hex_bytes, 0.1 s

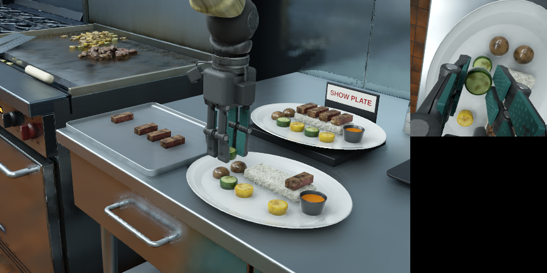R 46 368 884, 0 100 1, 76 0 65, 32. Camera 458, 1 37 93, 100 -2 0

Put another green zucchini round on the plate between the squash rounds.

6EA81B817800800800B98
